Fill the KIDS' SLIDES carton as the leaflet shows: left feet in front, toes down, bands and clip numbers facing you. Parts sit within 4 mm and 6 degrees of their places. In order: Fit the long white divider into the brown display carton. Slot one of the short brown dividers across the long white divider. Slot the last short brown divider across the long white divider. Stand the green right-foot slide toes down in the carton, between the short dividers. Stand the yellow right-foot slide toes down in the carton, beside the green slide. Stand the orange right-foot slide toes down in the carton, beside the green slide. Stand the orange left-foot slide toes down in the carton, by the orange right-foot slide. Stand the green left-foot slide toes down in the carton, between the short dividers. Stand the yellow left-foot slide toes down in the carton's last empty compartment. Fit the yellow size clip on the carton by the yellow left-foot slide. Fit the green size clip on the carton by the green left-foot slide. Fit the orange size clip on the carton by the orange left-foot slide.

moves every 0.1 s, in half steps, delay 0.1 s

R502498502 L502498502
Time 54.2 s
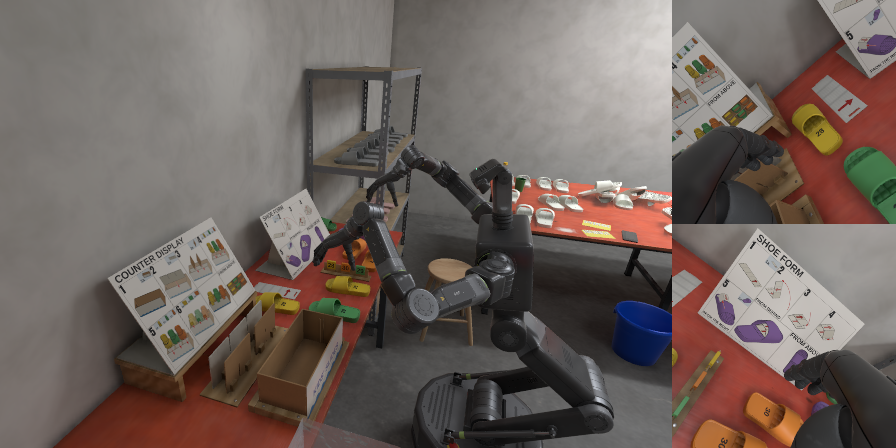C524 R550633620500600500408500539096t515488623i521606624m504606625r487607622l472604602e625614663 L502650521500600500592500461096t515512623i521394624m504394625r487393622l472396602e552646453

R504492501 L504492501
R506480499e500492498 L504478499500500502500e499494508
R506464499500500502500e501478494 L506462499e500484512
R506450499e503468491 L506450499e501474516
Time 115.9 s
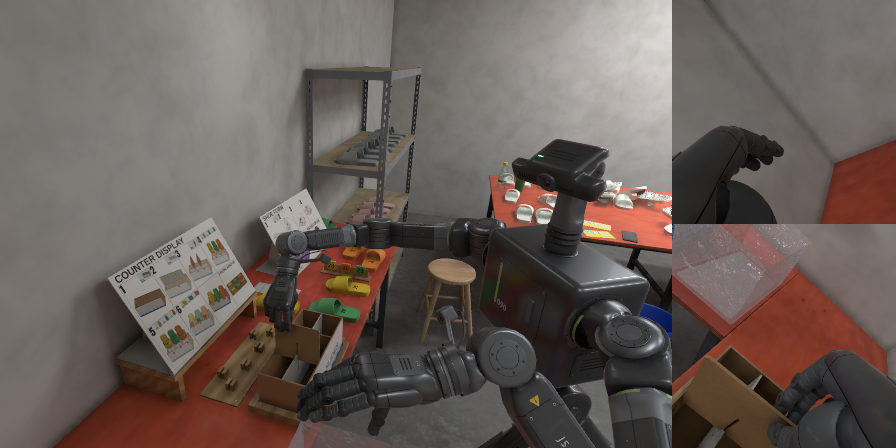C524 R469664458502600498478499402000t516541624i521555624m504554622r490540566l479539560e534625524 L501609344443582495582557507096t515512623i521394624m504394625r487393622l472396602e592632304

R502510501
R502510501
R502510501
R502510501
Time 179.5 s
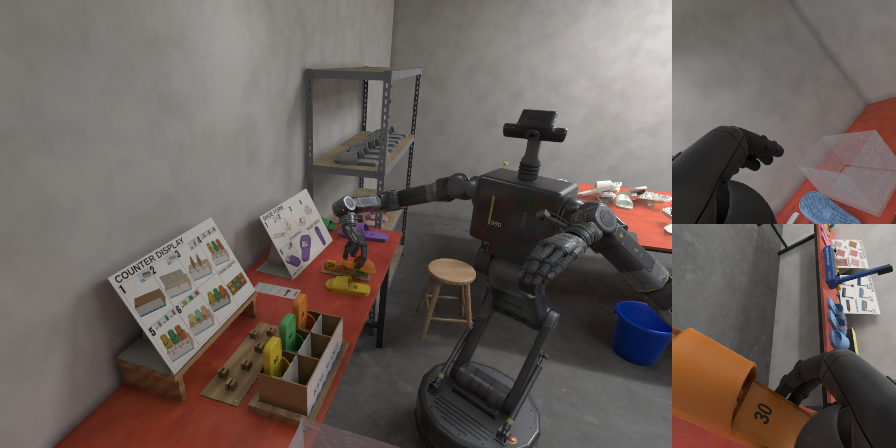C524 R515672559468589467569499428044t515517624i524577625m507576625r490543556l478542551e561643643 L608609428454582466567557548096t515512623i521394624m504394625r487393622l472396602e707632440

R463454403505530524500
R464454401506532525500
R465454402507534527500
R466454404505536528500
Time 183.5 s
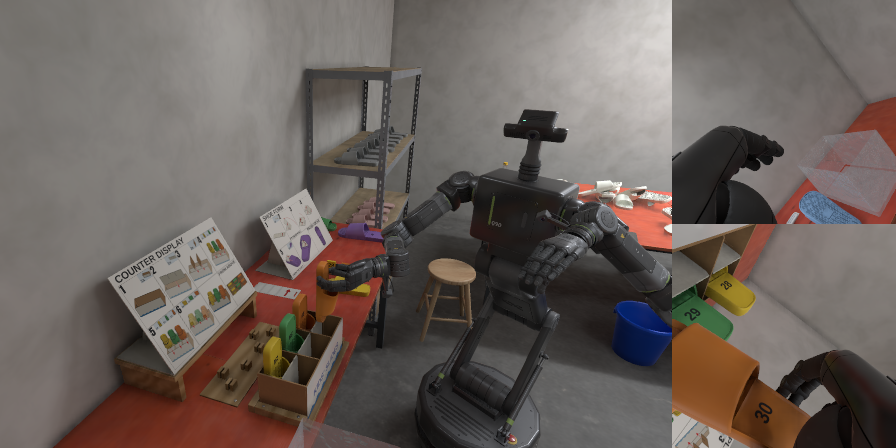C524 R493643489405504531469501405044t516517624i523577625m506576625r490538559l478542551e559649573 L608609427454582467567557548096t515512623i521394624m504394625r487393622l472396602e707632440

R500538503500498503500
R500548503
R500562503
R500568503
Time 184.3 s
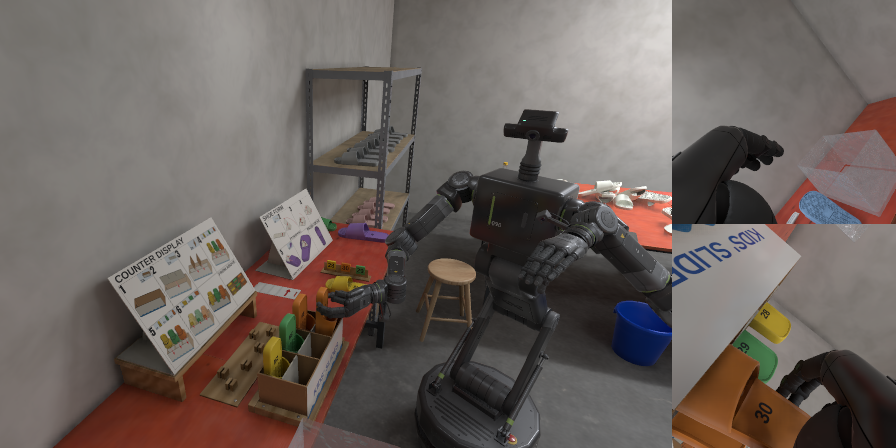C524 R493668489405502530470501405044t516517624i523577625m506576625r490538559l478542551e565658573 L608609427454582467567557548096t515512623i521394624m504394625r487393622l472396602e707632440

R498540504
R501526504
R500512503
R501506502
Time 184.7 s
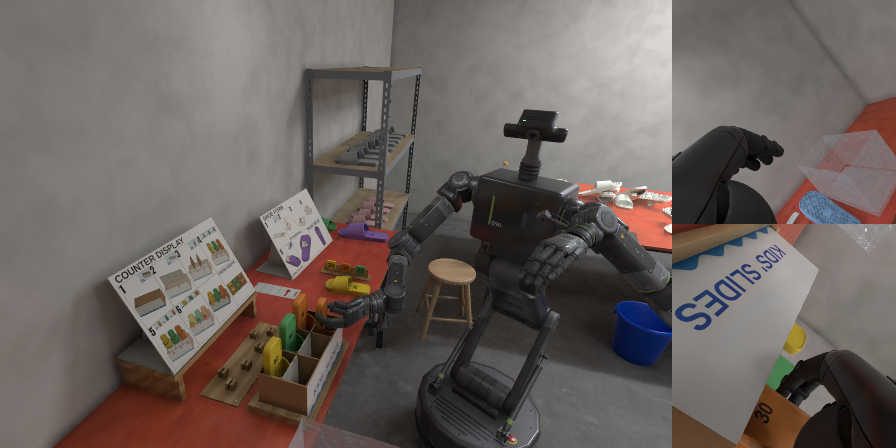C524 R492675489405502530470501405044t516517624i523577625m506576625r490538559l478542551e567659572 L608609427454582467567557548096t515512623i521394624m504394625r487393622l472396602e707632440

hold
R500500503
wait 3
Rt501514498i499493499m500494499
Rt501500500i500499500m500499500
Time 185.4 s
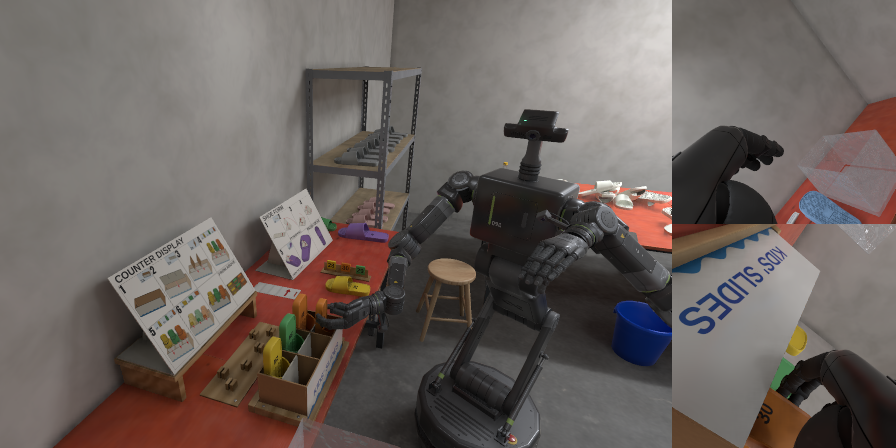C524 R492675489405502530470501405044t515517624i523577625m506576625r490538559l478542551e567659572 L608609427454582467567557548096t515512623i521394624m504394625r487393622l472396602e707632440

Rt500499500i500501500m500501500
Rt500499500i500502500m500502500
Rt500500499i500502500m500502500
Rt500499500i500502500m500502500
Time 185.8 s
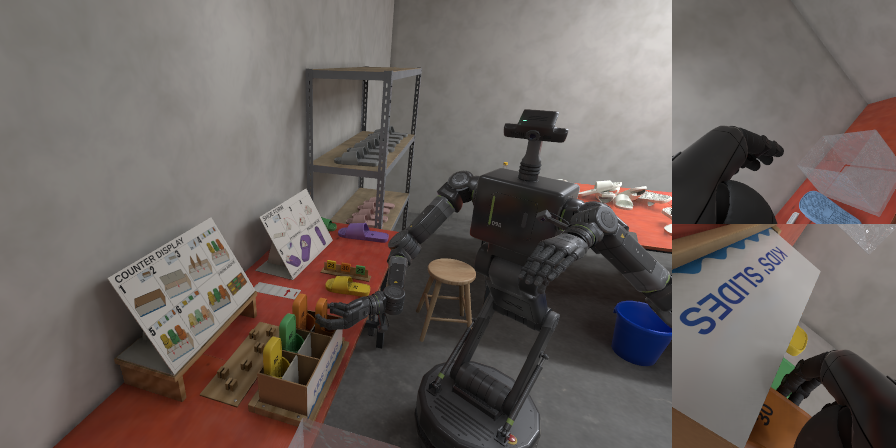C524 R492675489405502530470501405051t515513624i523580625m506579626r490538559l478542551e567659572 L608609427454582467567557548096t515512623i521394624m504394625r487393622l472396602e707632440

Rt500493500i500508500m500508500r500501503l500500502
Rt500487500i501515500m500515499l500499503
Rt500488500m500513499r500502506l501498506
Rt500493500i501505500m500506500
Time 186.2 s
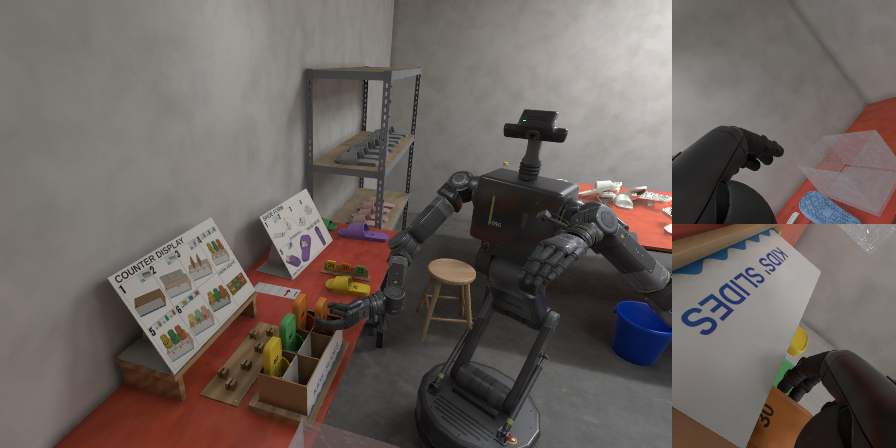C524 R492676489405502530470501405075t515502624i524593626m506592625r490539562l478540554e567659572 L608609427454582467567557548096t515512623i521394624m504394625r487393622l472396602e707632440

Rt500499500l500500503
Ri500498500l500500502
R504498502r500500501l500500502
R506496501
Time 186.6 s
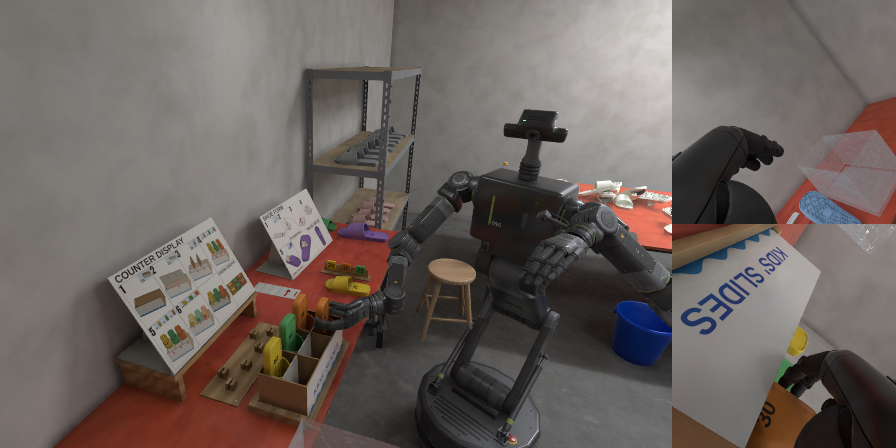C524 R492675489405502530470501405076t515501624i524592626m506592626r490540565l479540558e567659572 L608609427454582467567557548096t515512623i521394624m504394625r487393622l472396602e707632440

R515494497
R527492493l500499501e502502499
R538488495496500498500e502506499
R545482498494502495500e504508502
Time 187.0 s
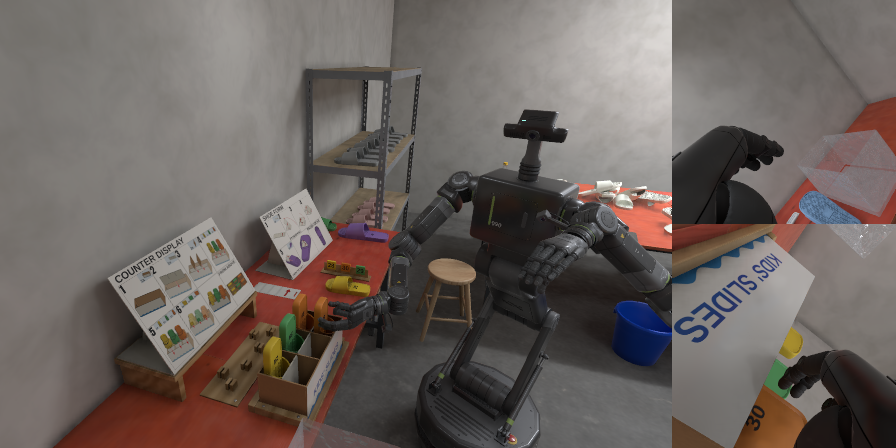C524 R497674487405503530470501405076t515501624i524592625m506592626r490540566l479539560e567660572 L608609427454582467567557548096t515512623i521394624m504394625r487393622l472396602e707632440

R545476508486508488500
R538472522479512481500
R526466543469516470500
R514460561463518462500
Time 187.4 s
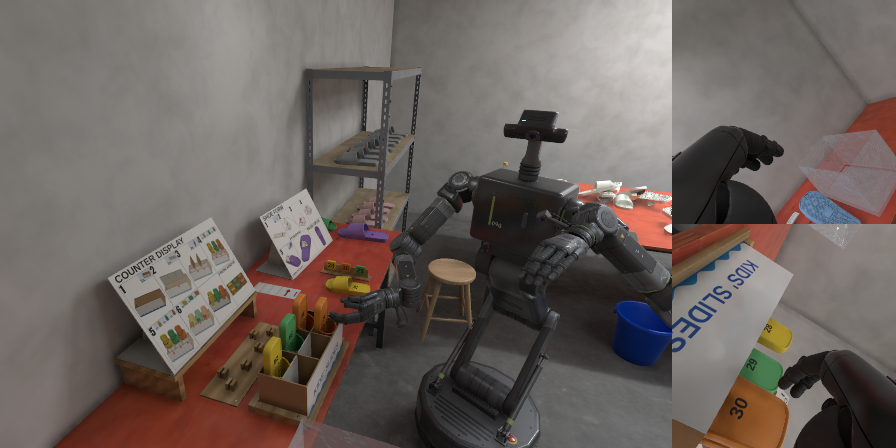C524 R505670492409520535463492408076t515501624i524592625m506592626r490540566l479539560e568663575 L608609427453582467567557548096t515512623i521394624m504394625r487393622l472396602e707632440

R509456575459518456500
R505452587456518455500
R504452595456516455500e488506555
R503452601457514457500e487504561
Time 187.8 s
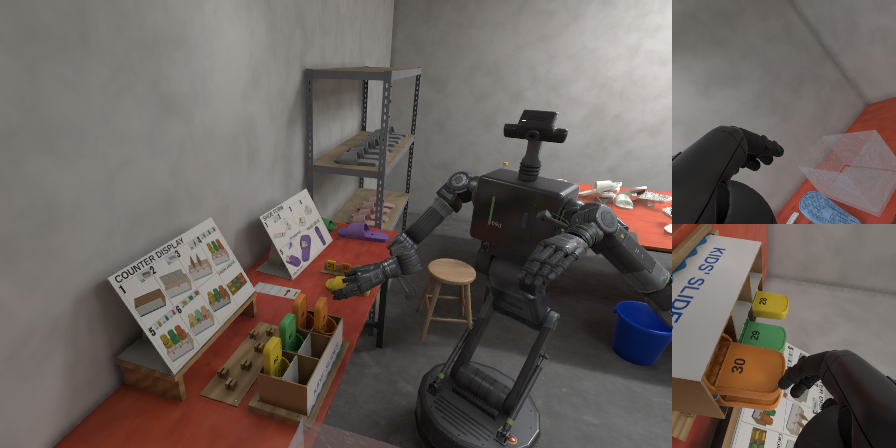C524 R508662508425558533447479418076t515501624i524592625m506592626r490540566l479539560e567665585 L608609428453582467567557548096t515512623i521394624m504394625r487393622l472396602e707632440

R501454605461512462500
R500456610464508467500
R497458613470504472500
R497458613474502477500
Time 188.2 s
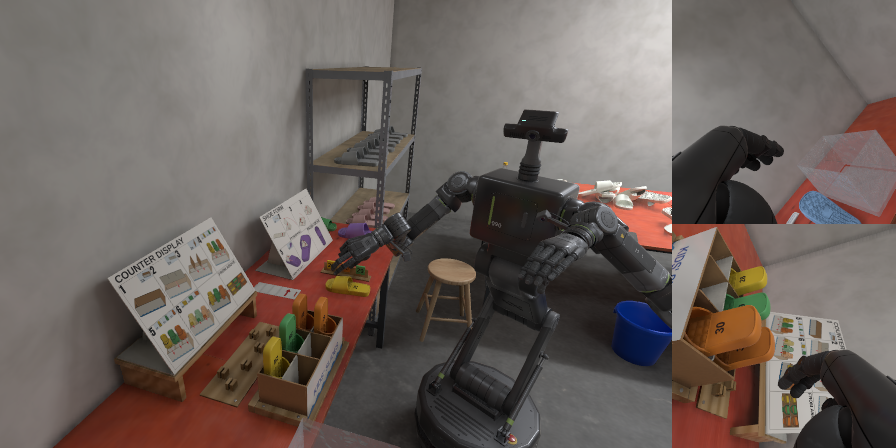C524 R508654529444581518437473427076t515501624i524592625m506592626r490540566l479539560e565666600 L608609428453582467567557548096t515512623i521394624m504394625r487393622l472396602e707632440

R496460616476502483500
R498462614482500488500
R497464613485500493500
R495466611490498497500
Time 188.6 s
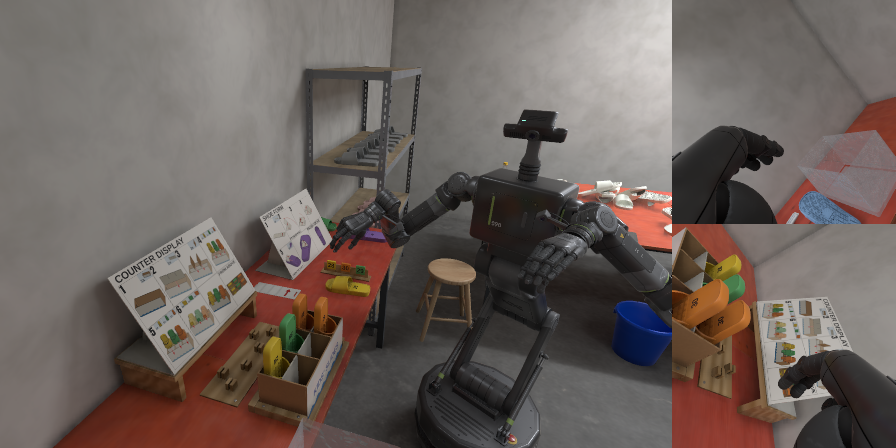C524 R508647552451587506435468431076t515501624i524592625m506592626r490540566l479539560e567666618 L608609428453582467567557548096t515512623i521394624m504394625r487393622l472396602e707632440

R494466612496498501500
R493468611498498504500
R494470605501500504500
R493474598503500505500
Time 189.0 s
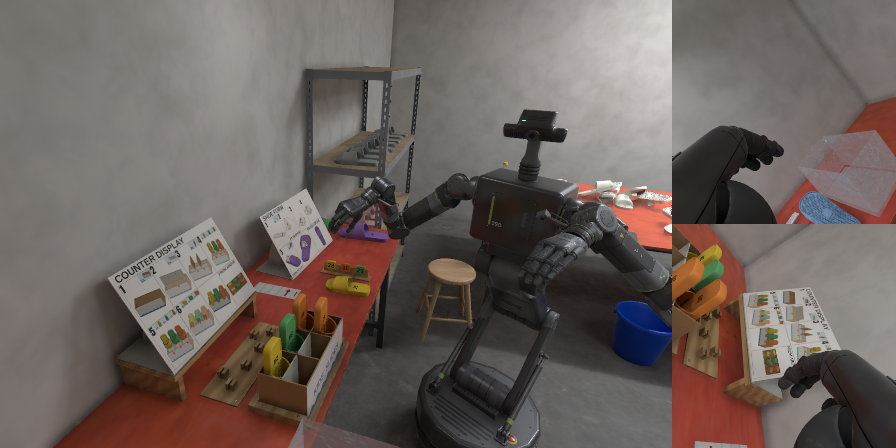C524 R507640575450587503437466431076t515501624i524592625m506592626r490540566l479539560e572664634 L608609428453582467567557548096t515512623i521394624m504394625r487393622l472396602e707632440

R495478582506500505500
R497484561505500504500
R498488538504500502500
R497494517
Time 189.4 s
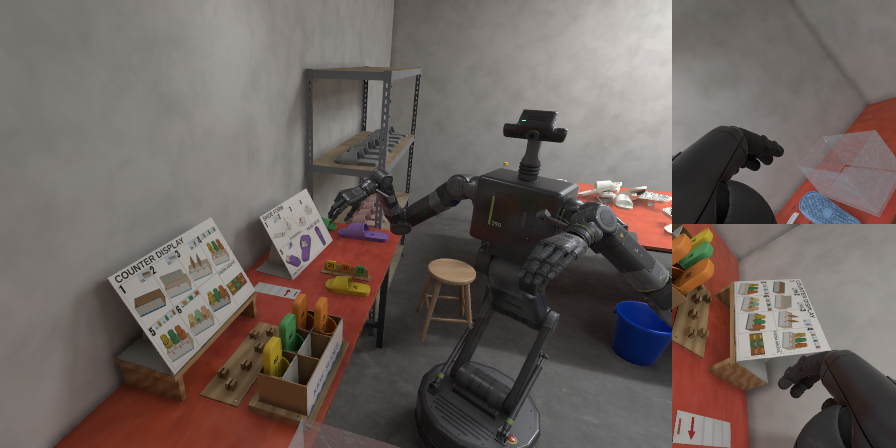C524 R506637588447585505438466429076t515501624i524592625m506592626r490540566l479539560e576663641 L608608428454582466567557548096t515512623i521394624m504394625r487393622l472396602e707632440

hold
hold
R502498499
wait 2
R500498497
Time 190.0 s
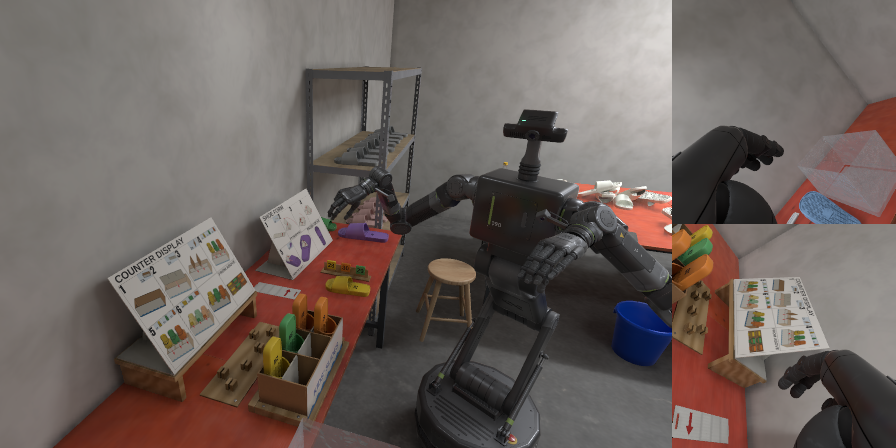C524 R505637589447585506438466429076t515501624i524592625m506592626r490540566l479539560e576663641 L608609428454582466567557548096t515512623i521394624m504394625r487393622l472396602e707632440

R502498496
hold
hold
hold
B500498500
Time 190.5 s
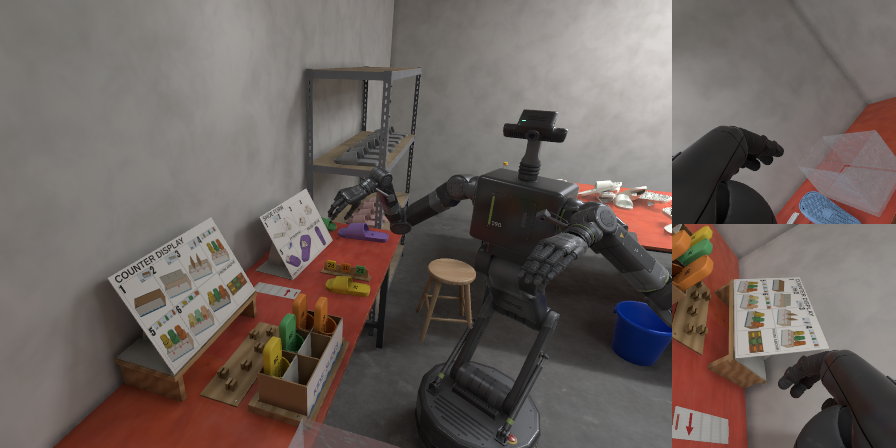C524 R506637588447585506438466429076t515501624i524592625m506592626r490540566l479539560e575663641 L608609428454582466567557548096t515512623i521394624m504394625r487393622l472396602e707632440

B500491500
R500500500 B501481500
B501471500
B501461500
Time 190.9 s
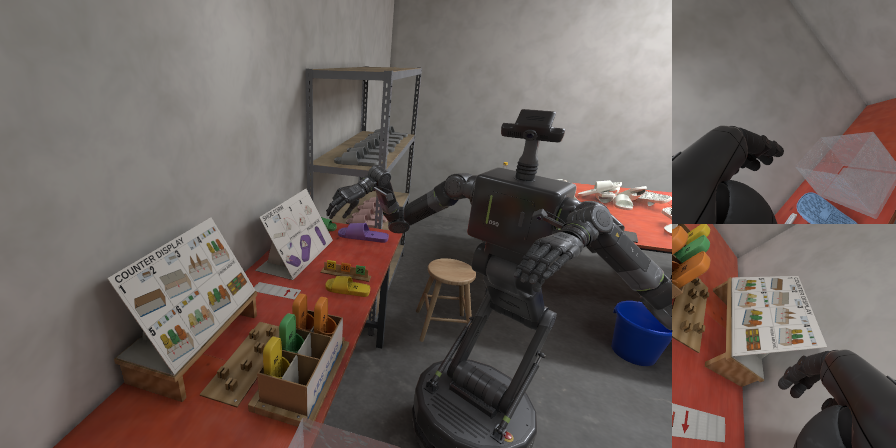C524 R501636593447585506438466429076t515501624i524592625m506592626r490540566l479539560e571663646 L604609432453582467567557548096t515512623i521394624m504394625r487393622l472396602e702632446

B501452499
B501446499
B501442500
B501440500
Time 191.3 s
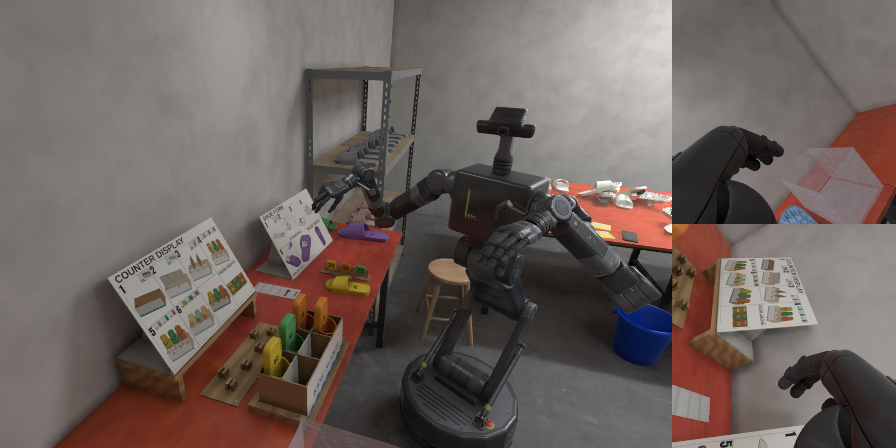C524 R485637611448585506438466430076t515501624i524592625m506592626r490540566l479539560e555663663 L587608450453582467567557547096t515512623i521394624m504394625r487393622l472396602e686632462

B501439500
B501440499
B501443500
B501448500
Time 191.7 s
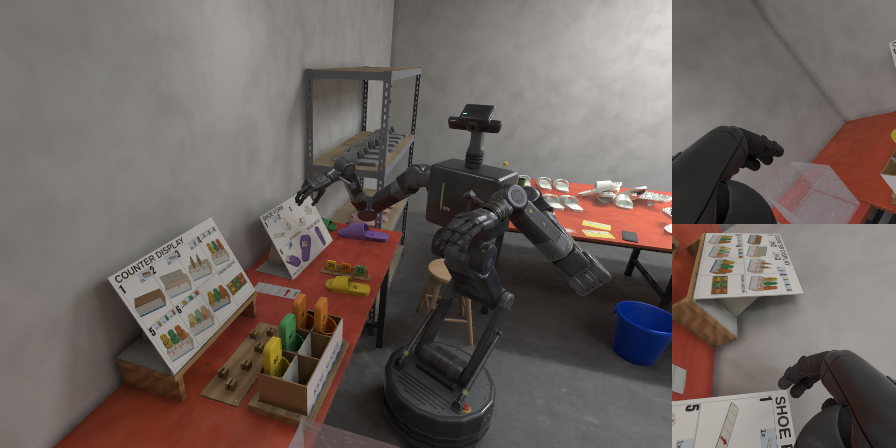C524 R467637630448585506438466430076t515501624i524592625m506592626r490540566l479539560e538663682 L569608470454582466567557547096t515512623i521394624m504394625r487393622l472396602e669632482

B501454500
B501463499
B501471500
B501482500
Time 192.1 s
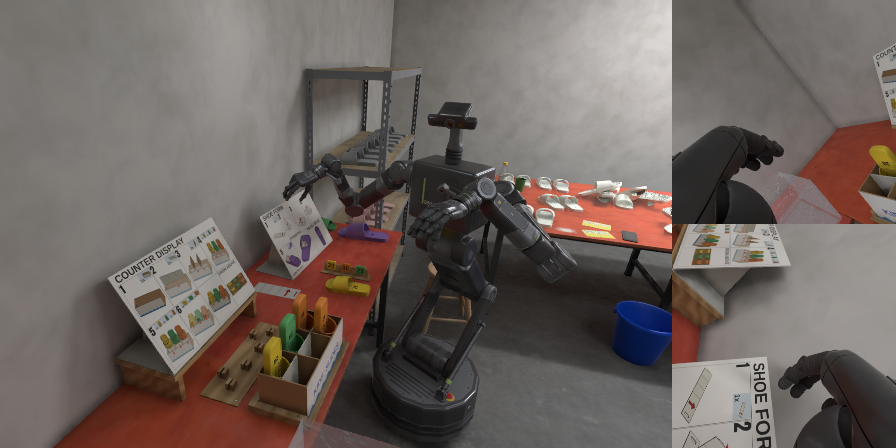C524 R456637643448585505438466430076t515501624i524592625m506592626r490540566l479539560e526663695 L557608482454582466567557547096t515512623i521394624m504394625r487393622l472396602e658632494

B500492500
hold
hold
hold
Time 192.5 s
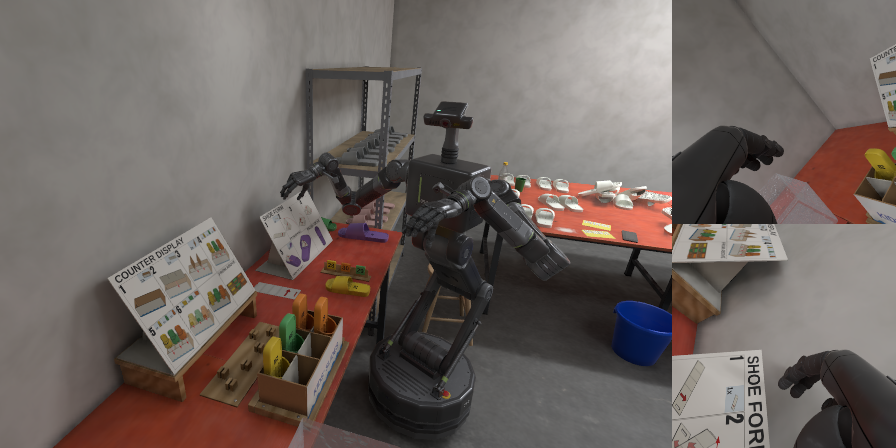C524 R455636643447585506438466429076t515501624i524592625m506592626r490540566l479539560e524663696 L557609483453582467567557548096t515512623i521394624m504394625r487393622l472396602e656632496

hold
hold
hold
hold
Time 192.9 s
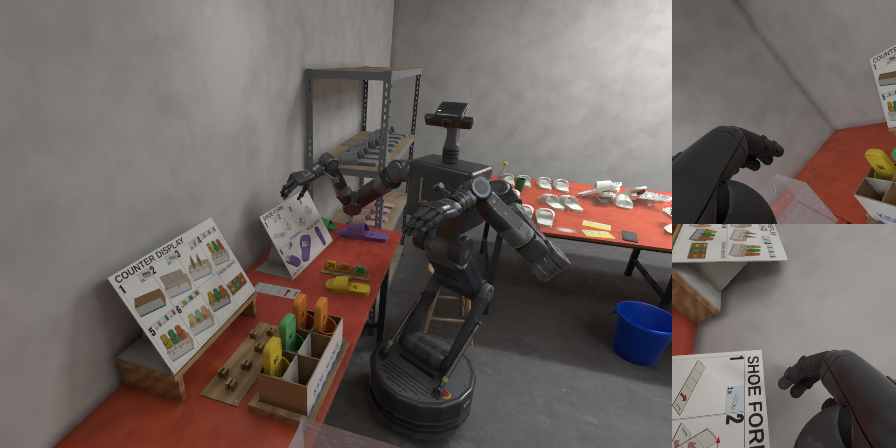C524 R455637644448585506438466430076t515501624i524592625m506592626r490540566l479539560e525663697 L556608484453582467567557547096t515512623i521394624m504394625r487393622l472396602e656632496

hold
R499496516503500500500t500499500i500501500m500501500
R492496537507502500500
R488496563512504499500
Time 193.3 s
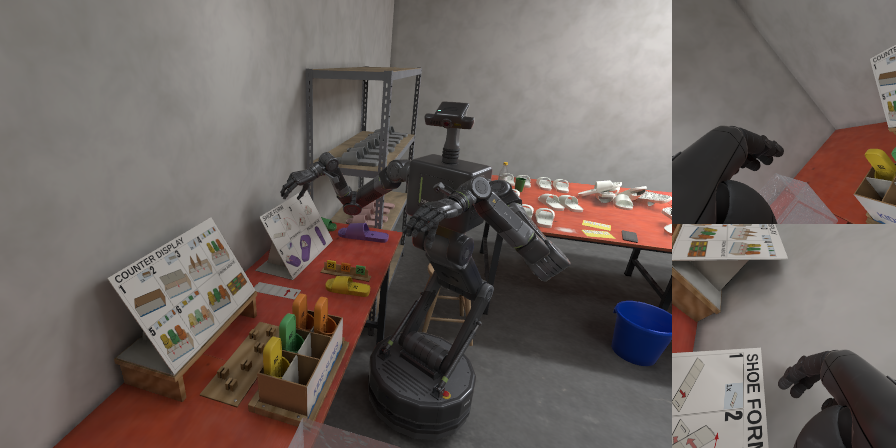C524 R454637648447585508437468429077t515500624i524593626m506593626r490540566l479539560e525663698 L557609483453582467567557547096t515512623i521394624m504394625r487393622l472396602e656632496

R485498579513504498500
R484498595516504498500
R487498605518502497500
R489500609517502496500
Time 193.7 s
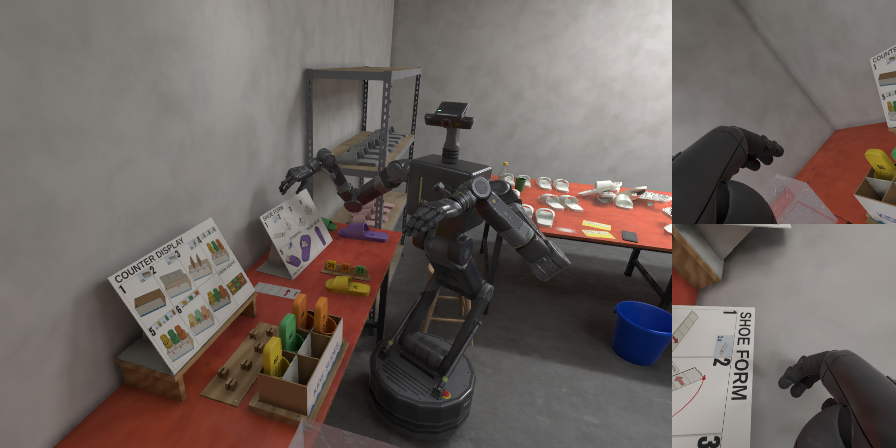C524 R451637667449584518435476428078t515500624i524593626m506593626r490540566l479539560e528661704 L557608483453582467567557547096t515512623i521394624m504394625r487393622l472396602e656632496

R490502610514504495500
R494508608511504492500
R496514608510502490500
R504524605506502488500
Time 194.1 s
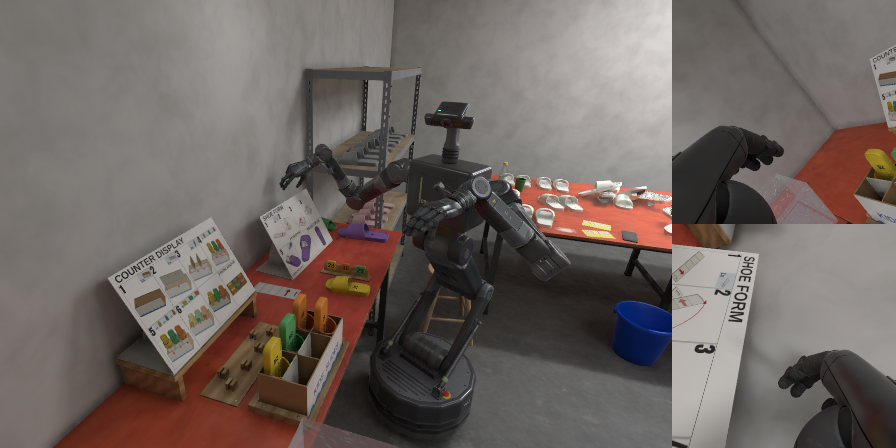C524 R450638690454585526433486427078t515500624i524593626m506593626r490540566l479539560e532659708 L557608484453582467567557547096t515512623i521394624m504394625r487393622l472396602e656632496

R510532603501502487500
R514540598498500487500
R517546596496500483500
R522556590494498482500
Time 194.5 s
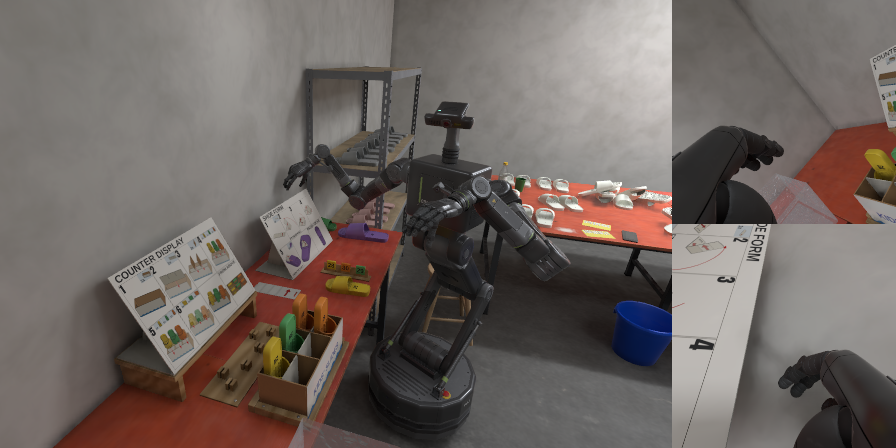C524 R452647711463589524432491427078t515500624i524593626m506593626r490540566l479539560e536660711 L557608484453582467567557547096t515512623i521394624m504394625r487393622l472396602e656632496

R527562582494496482500
R529570575496492481500
R530576570498488480500
R529584561501484477500
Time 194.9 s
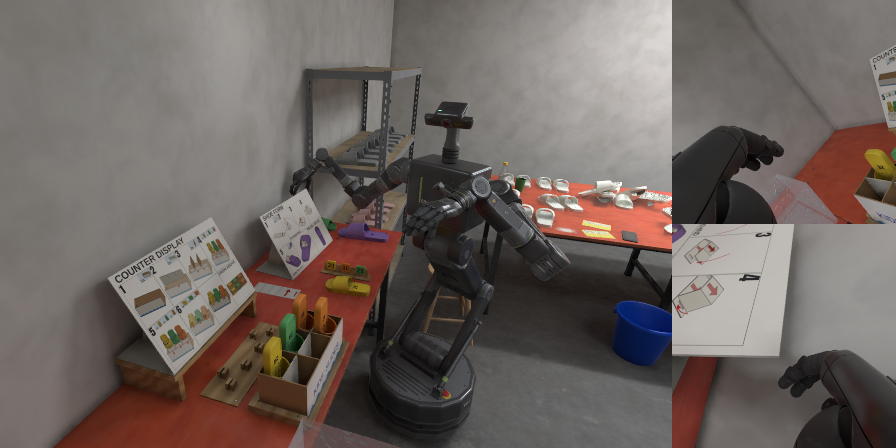C524 R459662727474595519436498424078t515500624i524593626m506593626r490540566l479539560e540660713 L557608484453582467567557547096t515512623i521394624m504394625r487393622l472396602e656632496

R527588552503478476500
R527590547503472476500
R527592542503468476500
R528588532504468478500
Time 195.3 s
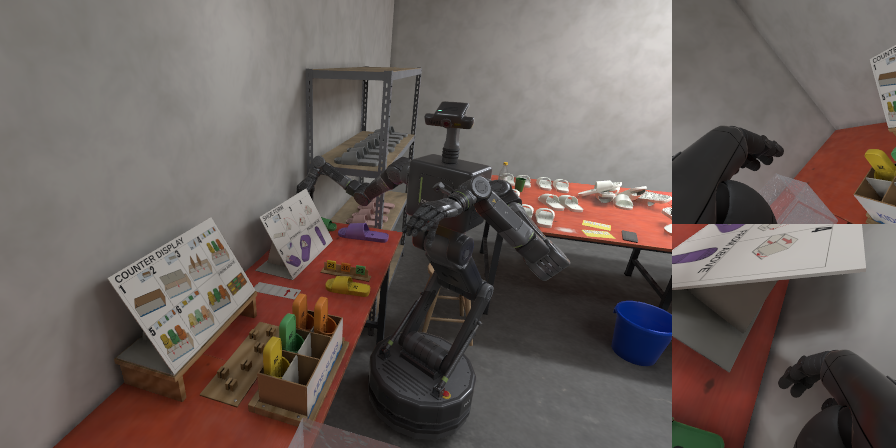C524 R465682738487598516452508413078t515500624i524593626m506593626r490540566l479539560e542656717 L557608484453582467567557547096t515512623i521394624m504394625r487393622l472396602e656632496

R526580526503470480500
R521562519502476486500
R517544513502482489500
R509522506501490494500
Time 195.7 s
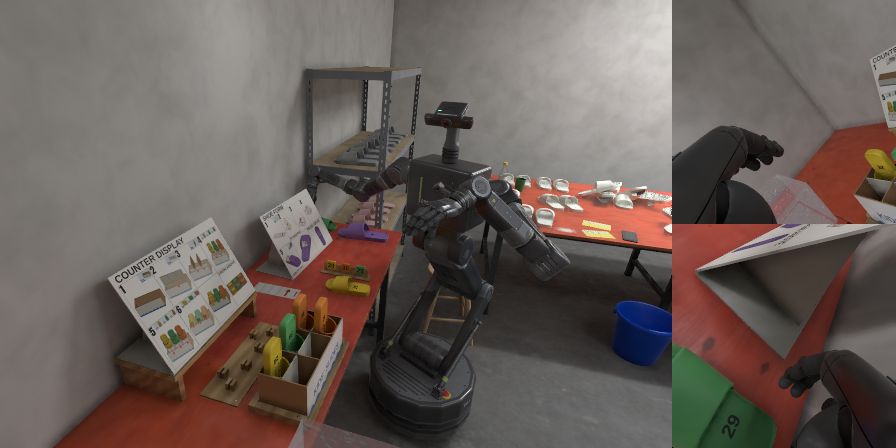C524 R470696743496599516469514406078t515500624i524593626m506593626r490540566l479539560e539652719 L557608484453582467567557547096t515512623i521394624m504394625r487393622l472396602e656632496

hold
hold
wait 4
R499498496
hold
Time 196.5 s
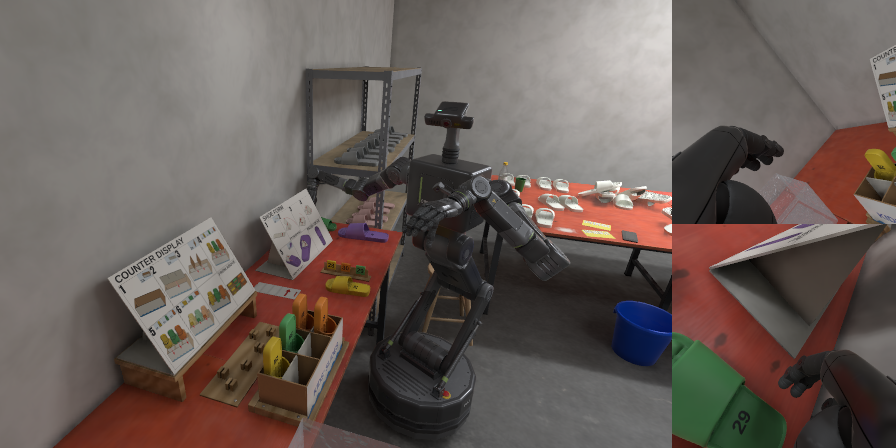C524 R470697743496599516471514405078t515500624i524593626m506593626r490540566l479539560e539652719 L557608484453582467567557547096t515512623i521394624m504394625r487393622l472396602e656632496

hold
hold
R500514500t500501500i500499500m500499500
R500532500
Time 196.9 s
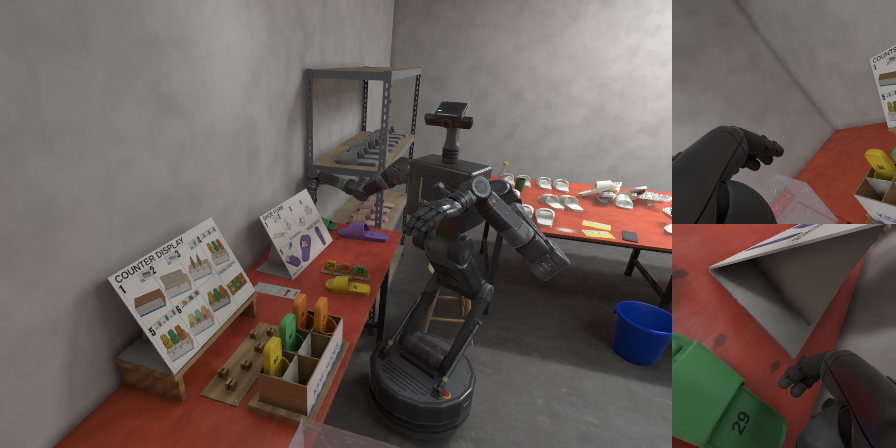C524 R470698743496599516471514405078t515500624i524593626m506593626r490540566l479539560e539652719 L557608484453582467567557547096t515512623i521394624m504394625r487393622l472396602e656632496

R500548500
R500550500
R502542499502500499500
R502528499
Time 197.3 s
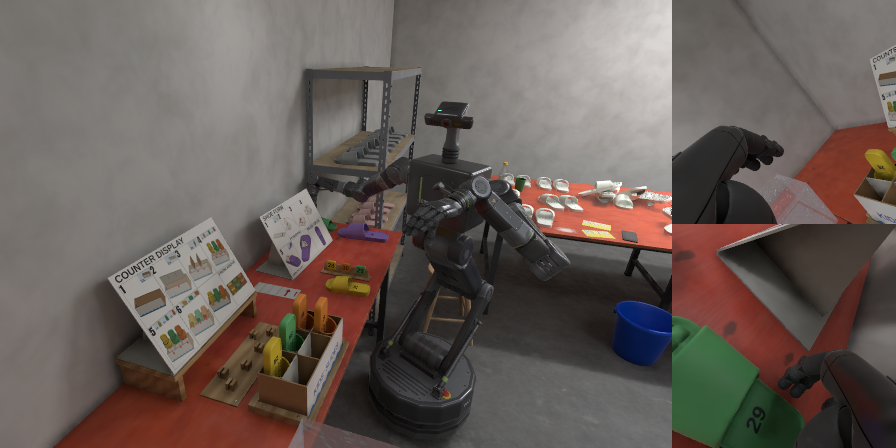C524 R470708743497599516471514405076t515501624i524592625m506592626r490540566l479539560e538654717 L557608484453582467567557547096t515512623i521394624m504394625r487393622l472396602e656632496

R499512498 L500500497
hold
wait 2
Rt500506500i500495500m500495500
hold
